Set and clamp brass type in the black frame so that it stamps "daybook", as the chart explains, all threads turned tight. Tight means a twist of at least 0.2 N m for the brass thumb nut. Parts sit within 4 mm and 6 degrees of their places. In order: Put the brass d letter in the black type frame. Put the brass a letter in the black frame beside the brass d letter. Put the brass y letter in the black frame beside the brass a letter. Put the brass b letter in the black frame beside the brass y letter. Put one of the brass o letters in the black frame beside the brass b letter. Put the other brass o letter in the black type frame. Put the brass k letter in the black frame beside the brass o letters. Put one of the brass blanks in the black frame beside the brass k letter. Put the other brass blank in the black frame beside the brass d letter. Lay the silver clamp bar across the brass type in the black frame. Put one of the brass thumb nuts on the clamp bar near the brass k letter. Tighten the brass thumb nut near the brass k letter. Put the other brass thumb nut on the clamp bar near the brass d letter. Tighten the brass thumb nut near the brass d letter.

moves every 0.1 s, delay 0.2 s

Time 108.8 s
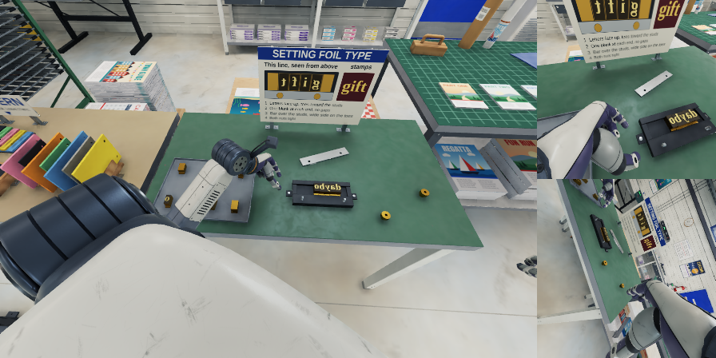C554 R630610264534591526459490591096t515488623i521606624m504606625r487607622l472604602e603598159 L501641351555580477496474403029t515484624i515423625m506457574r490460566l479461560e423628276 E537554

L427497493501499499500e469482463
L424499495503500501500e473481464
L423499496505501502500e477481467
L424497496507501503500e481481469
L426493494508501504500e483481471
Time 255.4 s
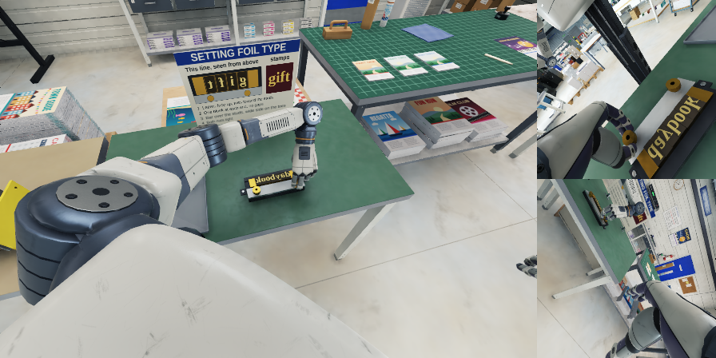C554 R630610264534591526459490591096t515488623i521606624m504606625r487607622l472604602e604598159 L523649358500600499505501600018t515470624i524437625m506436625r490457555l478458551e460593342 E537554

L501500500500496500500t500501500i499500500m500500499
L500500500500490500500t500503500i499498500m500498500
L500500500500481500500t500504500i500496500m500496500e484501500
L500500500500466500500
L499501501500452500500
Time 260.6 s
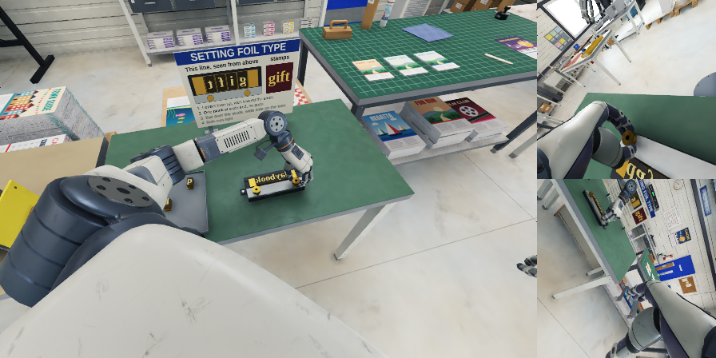C554 R630610264534591526459490591096t515488623i521606624m504606625r487607622l472604602e604598159 L522649358501600501423500564018t514470624i524437626m506436625r490458556l478459551e440601335 E537554

L501500501500556501500t504480493i498512496r500499499l500499500
L501500501500543501500e537485511
L501500501500528501500e522484509
L500499501500514501500
hold
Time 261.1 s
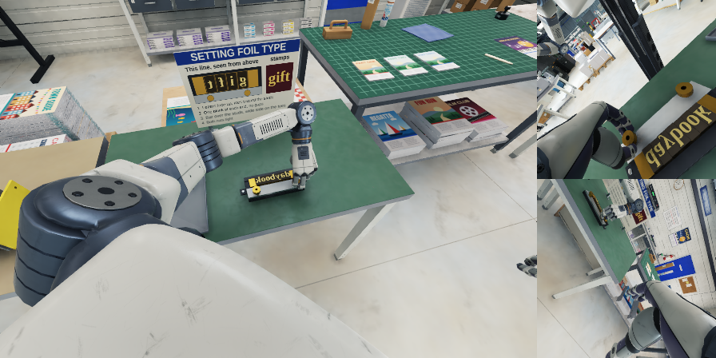C554 R630610264534591525459490591096t515488623i521606624m504606625r487607622l472604602e603598159 L523649358500600500498501600018t515471624i524437626m506437625r490457556l478458551e459594342 E537554

L500500501
hold
Lt501481494i498511496m500508496
L500500501500499500500t500492498i499505499m500504499
L500500501500497500500t500501500i500499500m500499500
L500500501500491500500t500503500i500498500m500498500
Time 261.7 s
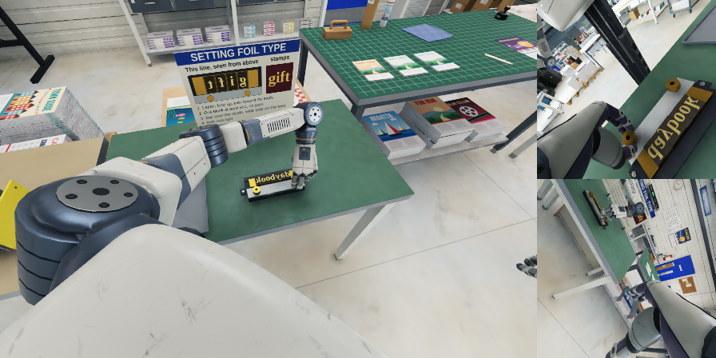C554 R630610264534591526459490591096t515488623i521606624m504606625r487607622l472604602e603598159 L523649358500600500506500600019t515470624i524437626m506436625r490457556l478458551e460593342 E537554

L500500500500484500500t500505500i500496500m500496500
L500500500500471499500
L499500500500456500500t500502500i500497500m500498500
L498500500500446500500i500497499r500501502l500501501e449509489
L498500499500442500500i499498499r500502506l501502505
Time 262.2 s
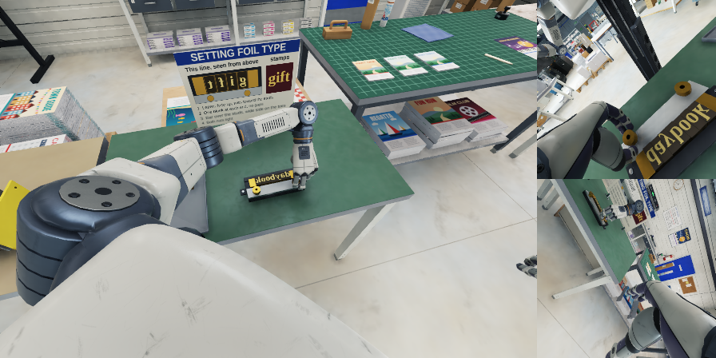C554 R630610264534591526459490591096t515488623i521606624m504606625r487607622l472604602e603598159 L523649358500600500477500597028t515475624i524432626m506432626r490457556l478458551e451596340 E537554

L499500499500442499500i499499499r500501505l500501503
L500500499500442499500r500501503l501501506
L500500499500443499500i500501500r500500502l500501504
L500500498500444499500r500500502e466509476
L500500498501444499500r500500502l500500502e480525468
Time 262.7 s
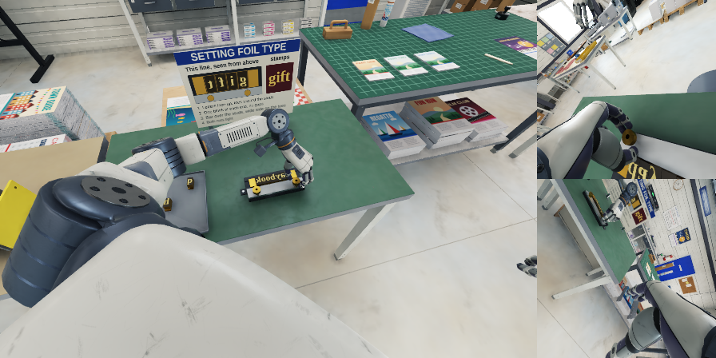C554 R630610264534591526459490591096t515488623i521606624m504606625r487607622l472604602e604598159 L522649358499600500404499529029t515475624i523431625m506431626r490459561l479460557e428598333 E537554

L501500498501444500500r500500502e492533465
L501500499501444500500r500500502l501500501
L501499500501443500500r500500502
L501500500501442500500
L501500500500440500500r500501501
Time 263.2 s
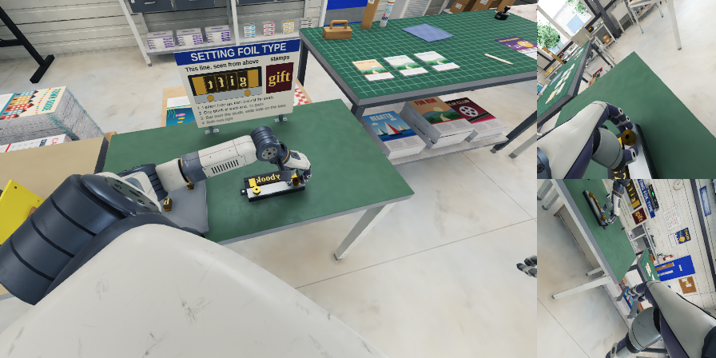C554 R630610264534591526459490591096t515488623i521606624m504606625r487607622l472604602e604598159 L523649358500600500414500449029t515475624i524431625m506431626r490459564l479461559e425611318 E537554

L501500500500441501500
L501499500501441501500
L501499499501449501500
L501500498501461501500
L501500499500477502500
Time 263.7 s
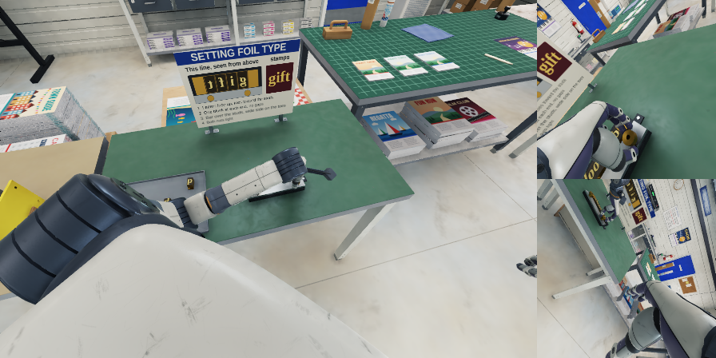C554 R630610264534591525459490591096t515488623i521606624m504606625r487607622l472604602e603598159 L523649358501600500501500400029t515475624i524431625m506431626r490460566l479461560e448627305 E537554

L500500500500489502500
L500500500
hold
L501500500500500500500
Lt500496500i500504500m500506499
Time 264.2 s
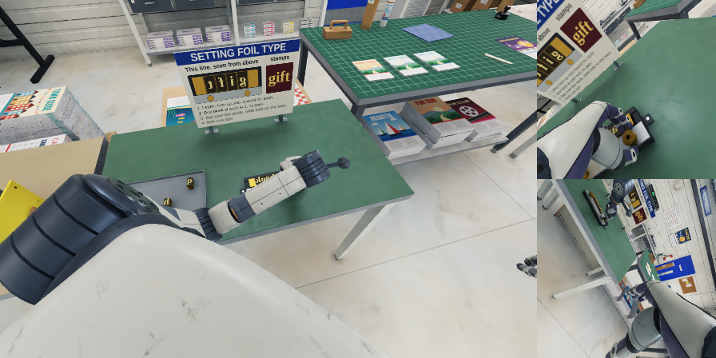C554 R630610264534591526459490591096t515488623i521606624m504606625r487607622l472604602e604598159 L523649357500600500522500402029t515475624i524431625m506431626r490460566l479461560e455628303 E537554

L500500500
Li500504500
Lt500497500i500504500m500499500
Li500501499m500502499
Lt501489497i499505498m500506497r500499498l500500498
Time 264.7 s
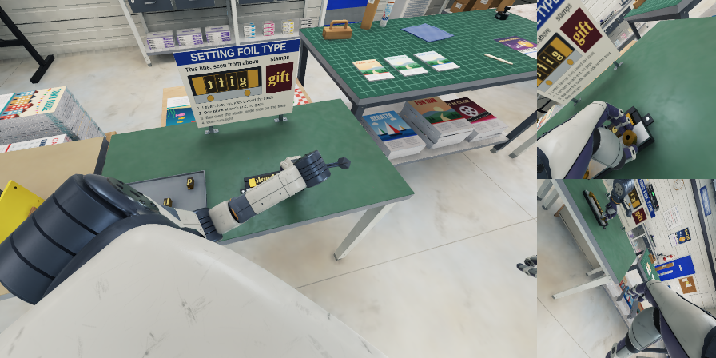C554 R630610264534591526459490591096t515488623i521606624m504606625r487607622l472604602e604598159 L523649358500600500522500402022t515472624i524435625m507434625r490460566l479461560e455628303 E537554

Lt501487496i499506498m499509497r500500497
Ll501500497
L500500500500501500500t501488497i499507499r500500497
L500500500500508500500r500500497l501500497
L500500500500518500500i499507498
L499500500500534500500t501487496r500500497l500500498
L499500500500548500500l500500498e448483518
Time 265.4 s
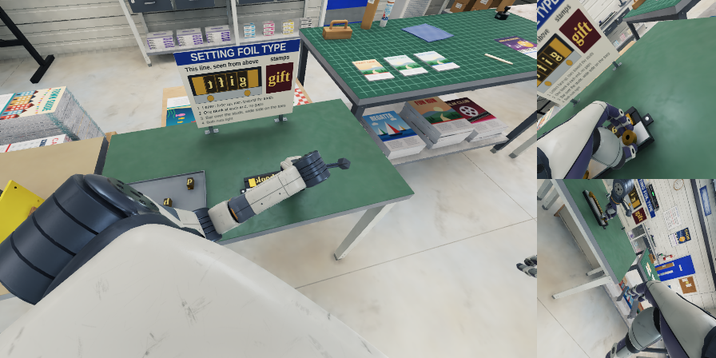C554 R630610264534591526459490591096t515488623i521606624m504606625r487607622l472604602e603598159 L523649358500600500516500401019t516470624i524436625m506436625r491460561l480461555e452628304 E537554

L499500500500557499500t500486495i499507498m500508497r499499497l500500498
L499500500499559499500t500483495i498508498l500499498
L499500500499559499500t500482494i498509497m500509496
L500500500499559499500r500499499l500499499
L500500500500558499500i499510497l500499499
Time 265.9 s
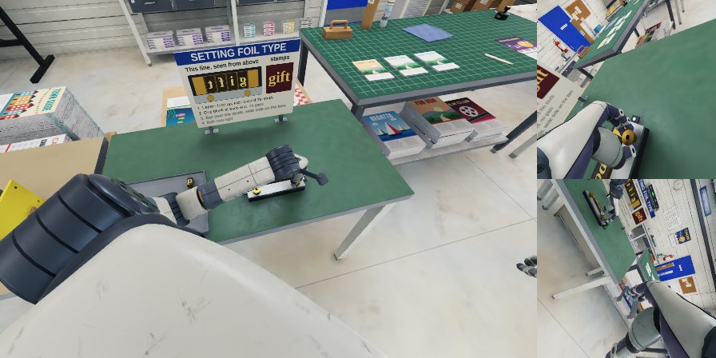C554 R630610264534591526459490591096t515488623i521606624m504606625r487607622l472604602e604598159 L523649358499600500438500422019t516470624i524436625m505436625r490459557l479460552e428616315 E537554

L500500500499556499500t499482494r500499499e491461535
L500500500499556499500e502460538
L500500501499555499500
L500500502499557499500r500498499
L500500501499558499500
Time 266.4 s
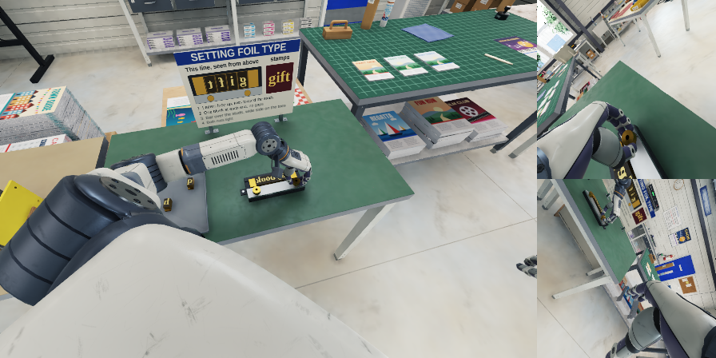C554 R630610264534591525459490591096t515488623i521606624m504606625r487607622l472604602e604598159 L523649358499600500400499505018t515470624i524437625m505436625r490458556l478459551e425598332 E537554

L501500501500559500500
L501500501500559500500
L501500501500559500500
L501500501500558501500
L501499500500548501500
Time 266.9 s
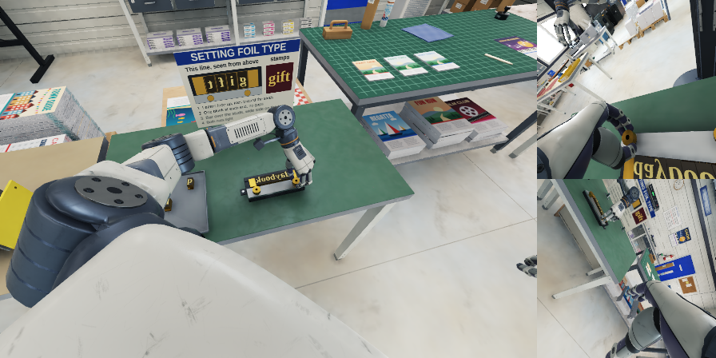C554 R630610264534591525459490591096t515488623i521606624m504606625r487607622l472604602e604598159 L523649358501600500456500590018t515470624i524436625m505436625r490457556l478459551e447596340 E537554

L501499500500535501500
L501499500500519501500e517493504
hold
hold
hold
